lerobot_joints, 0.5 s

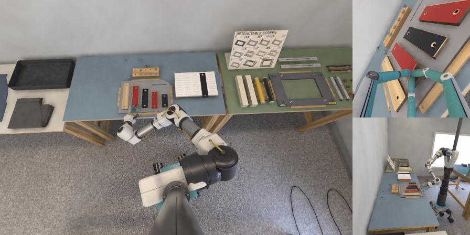R joints 60 -8 -119 73 12 -92 -57, 619 144 38, 83 -25 -50, -49 9 -87, 0, tips 0 -6 198, 4 4 199, -5 4 199. Torso joints 495. Base. Camera 30 -18 1134, 34 -11 -93, -30 -95 0
{"j1.pos": 60.4, "j2.pos": -8.4, "j3.pos": -119.5, "j4.pos": 73.0, "j5.pos": 12.0, "j6.pos": -92.4, "j7.pos": -56.9, "grip.pos": 0, "thumb_x.pos": 0.0, "thumb_y.pos": -5.9, "thumb_z.pos": 198.5, "index_x.pos": 3.5, "index_y.pos": 3.8, "index_z.pos": 198.6, "middle_x.pos": -5.5, "middle_y.pos": 4.0, "middle_z.pos": 199.1, "t1.pos": 495.4, "forward.pos": 0.0, "left.pos": 0.0, "turn_left.pos": 0.0}

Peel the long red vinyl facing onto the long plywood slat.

{"j1.pos": 60.4, "j2.pos": -8.3, "j3.pos": -119.5, "j4.pos": 72.9, "j5.pos": 12.0, "j6.pos": -92.4, "j7.pos": -56.9, "grip.pos": 10, "thumb_x.pos": 0.0, "thumb_y.pos": -16.0, "thumb_z.pos": 198.6, "index_x.pos": 14.9, "index_y.pos": 8.6, "index_z.pos": 198.8, "middle_x.pos": -14.0, "middle_y.pos": 8.5, "middle_z.pos": 199.1, "t1.pos": 495.4, "forward.pos": 0.0, "left.pos": -0.1, "turn_left.pos": 0.0}
